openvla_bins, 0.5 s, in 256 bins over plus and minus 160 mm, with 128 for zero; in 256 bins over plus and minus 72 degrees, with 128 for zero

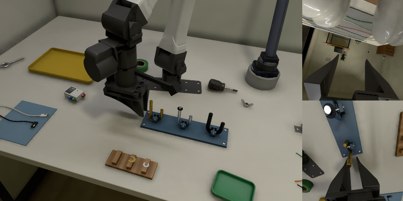R -22 27 675, -1 74 67, -34 63 -70, 22. L 638 105 483, -24 91 -33, 97 22 -12, 75. Camera 503, 2 -75 -66

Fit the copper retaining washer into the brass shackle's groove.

130 126 132 128 133 133 75 128 128 128 128 128 128 255
